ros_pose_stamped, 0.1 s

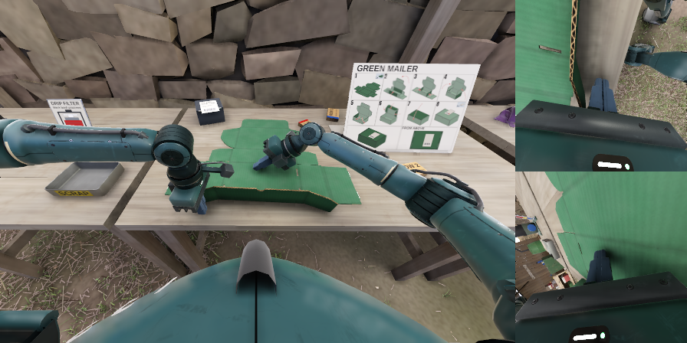R 533 -2 795, 8 75 -66, 1 -66 -75, 0. L 358 147 807, 0 0 -100, -100 7 0, 0. Base. Head 0 46. Camera 107 0 1205, 70 0 -71, -1 -100 0
right_pose: {position: {x: 0.5333, y: -0.0016, z: 0.7953}, orientation: {x: -0.911, y: 0.014, z: -0.038, w: 0.409}}
right_gripper: {position: 0.0000}
left_pose: {position: {x: 0.3578, y: 0.1472, z: 0.8068}, orientation: {x: 0.680, y: -0.733, z: 0.001, w: 0.001}}
left_gripper: {position: 0.0000}
base: {forward: 0.0000, left: 0.0000, turn_left: 0.000}
head: {pan: -0.006, tilt: 0.799}

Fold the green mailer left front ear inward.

right_pose: {position: {x: 0.5315, y: -0.0012, z: 0.7735}, orientation: {x: -0.919, y: 0.015, z: -0.031, w: 0.393}}
left_pose: {position: {x: 0.3848, y: 0.1669, z: 0.8049}, orientation: {x: 0.720, y: -0.694, z: -0.003, w: 0.002}}
left_gripper: {position: 0.0050}
base: {forward: -0.0001, left: 0.0000, turn_left: 0.000}
head: {pan: -0.008, tilt: 0.799}
